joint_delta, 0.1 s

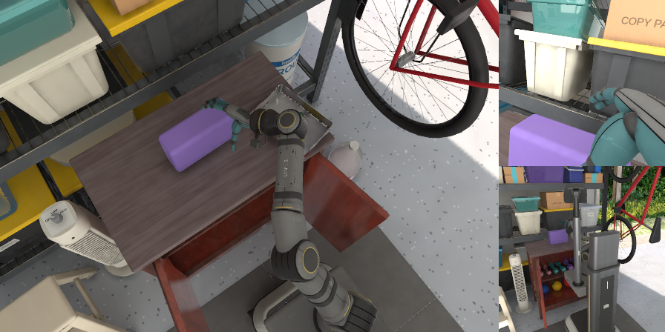R joints 151 -47 102 71 -70 -77 143, 640 20 908, 22 64 -73, 95 1 30, 81, tips 13 -30 91, 17 105 94, 3 106 95. Torso joints 408. Camera 201 224 1863, 30 -21 -93, -57 -82 0

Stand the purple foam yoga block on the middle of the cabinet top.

R440554447593461462465500t500502502i500500500m500500500
